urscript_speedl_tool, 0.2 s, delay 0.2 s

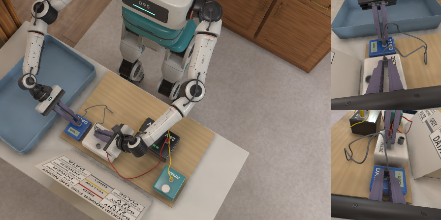R -284 1577 512, 69 58 -43, -53 0 -85, 11. L -182 1553 450, -64 66 38, 52 1 85, 11. Base. Camera 2467, 6 94 34, 100 -6 0

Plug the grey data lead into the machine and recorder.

speedl(in_tool([-0.004, 0.000, 0.004, 0.00, 0.00, 0.00]), a=5) # right
rq_move(254) # right
speedl(in_tool([-0.005, 0.000, 0.004, 0.00, 0.00, 0.00]), a=5) # left
rq_move(254) # left
set_base([0.000, 0.000, 0.00])
